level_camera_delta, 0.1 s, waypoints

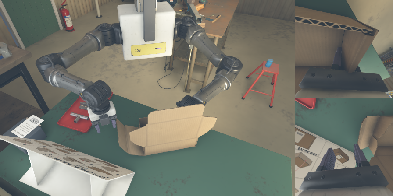R -174 615 475, 0 100 -1, 93 0 38, 52. L 197 742 539, 13 99 3, 97 -13 20, 15. Base. Camera 1605, -1 70 72, 100 1 0

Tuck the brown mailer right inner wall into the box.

R486522497501517500500 L501515503500500501498 B500500500
